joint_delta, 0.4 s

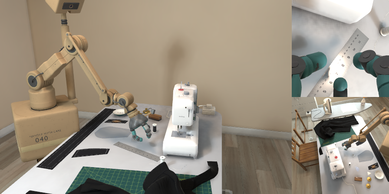R joints -37 53 145 -2 58 92, 591 417 95, 44 30 -85, 58 -81 1, 43, tips 0 -32 119, 27 16 119, -28 16 120. Torso joints 93. Camera 1688 -200 732, -83 47 -32, 49 87 -1

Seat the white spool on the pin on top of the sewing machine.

R542542408511494630500t500500500i500500500m499501500
